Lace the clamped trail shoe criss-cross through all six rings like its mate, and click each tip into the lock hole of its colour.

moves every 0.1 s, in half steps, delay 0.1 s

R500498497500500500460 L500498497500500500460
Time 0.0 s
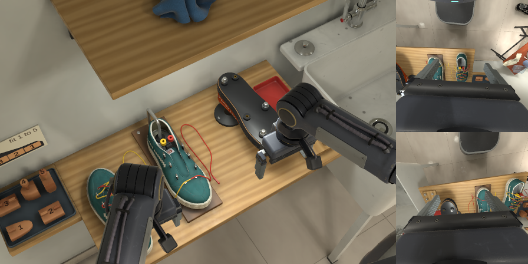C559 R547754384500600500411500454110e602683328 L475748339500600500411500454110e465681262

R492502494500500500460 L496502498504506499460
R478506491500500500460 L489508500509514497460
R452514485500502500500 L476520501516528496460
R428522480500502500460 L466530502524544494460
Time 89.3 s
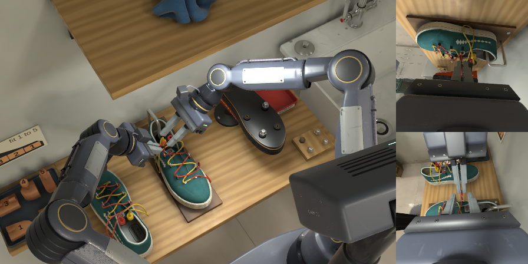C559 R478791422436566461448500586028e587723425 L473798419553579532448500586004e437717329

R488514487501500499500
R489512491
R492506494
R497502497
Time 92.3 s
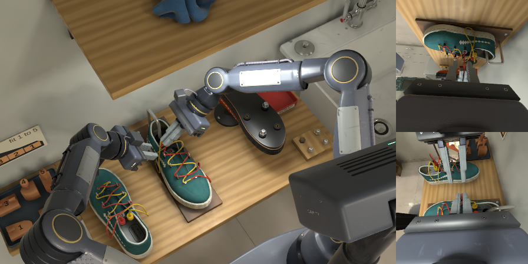C559 R478793422437567462448500586004e585724425 L469792412554577533448500586022e437714323

R575470550506500492500e546476487 L464454410504500493500
R577468551506500492500e546480487 L465456411504502493500e502480412
R577462551504500493500e540480484 L467458416504502493500
R572452550503500494500e537478481 L467460419503502492500
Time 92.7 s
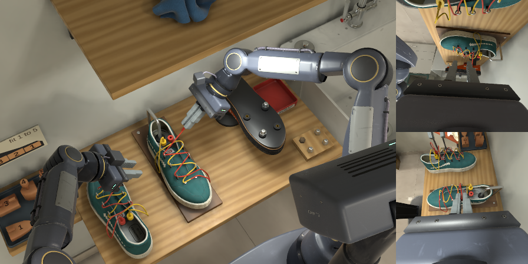C559 R493787432441573465449499586004e594718422 L461782394557574535448499586022e437708304

R570440547502500496500e536478480 L475466433503500494500
R568432546 L483476453502500496500
R567430544 L491486473
R564430544
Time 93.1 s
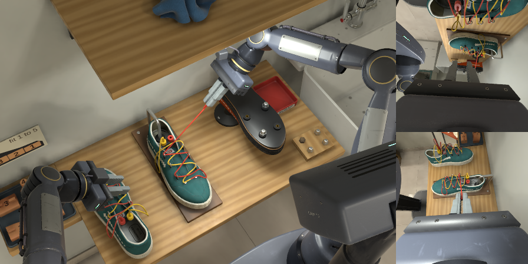C559 R508774442442574466449500586004e602713417 L455776381560571536448500586022e441704291

R558438538
R550446532
R538458522
R526470516
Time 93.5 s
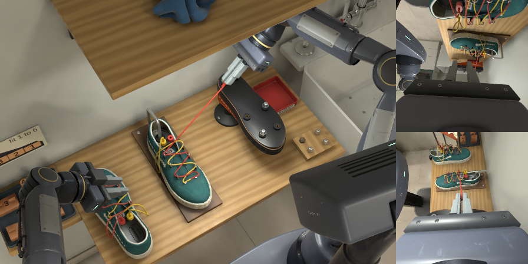C559 R519762450443574466449500586004e606710414 L455776381561571536449500586022e441703290

R511492509502500496500
R497516503506500492500
R479544498512500480500
R462570495518500469500e450504514
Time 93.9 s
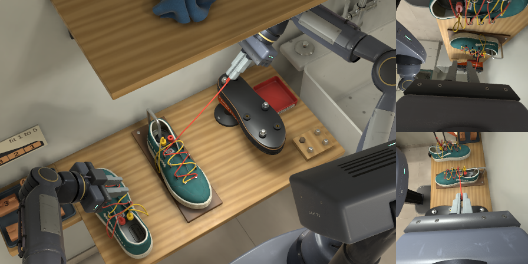C559 R521763452446578468449500586004e606709413 L455776381561571536449500586022e441703290

R451590495524500461500
R448598494526500458500
R444592487528500460500
R437584477528500460500
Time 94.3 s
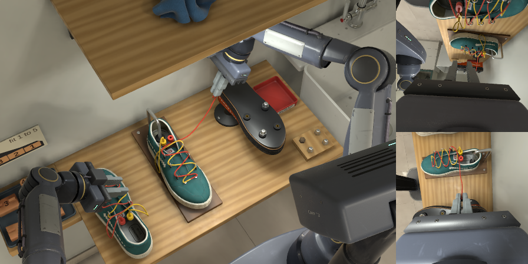C559 R510782451471594482449501586004e592710416 L455776381561571536449500586022e441703291

R433566467524500464500
R426552454519500468500e387518489
R426536449515500478500e400520485
R426526446510500488500e414522482
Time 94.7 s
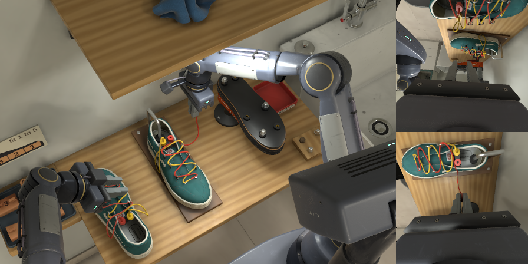C559 R495795444496600497448501586004e568712415 L455776381561571536449500586022e441703290

R438522452504500493500
R453520462
R468518475500500500500
R485514487
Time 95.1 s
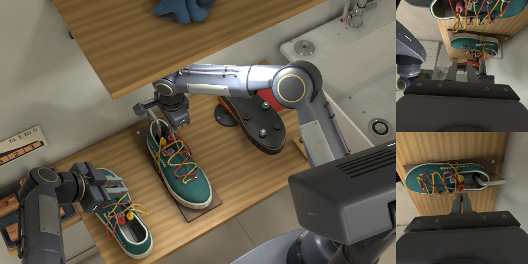C559 R482800435501600500448500586004e554716412 L455776381561571536449500586022e441703290

R496506496
R501502499
hold
hold
hold
